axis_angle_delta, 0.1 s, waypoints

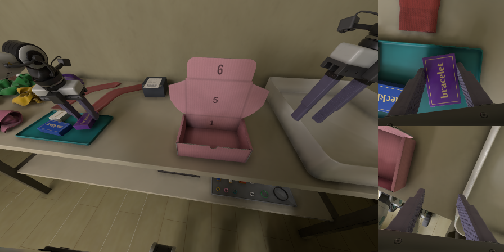R 482 -274 162, -1 17 -99, 20 -96 -17, 60. L 515 507 38, 21 5 -98, 24 -97 0, 56. Base. Head 9 43. Camera 152 13 389, 72 11 -68, 15 -99 0

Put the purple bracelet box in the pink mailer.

right position: 0.1 0.0 -0.1; rotation: -0.34 -0.33 -0.88 0.7
left position: 0.0 0.0 2.2; rotation: -0.04 0.10 -0.99 0.5; gripper: 5.2
base: 0.0 0.0 0.0
head: -0.8 0.1
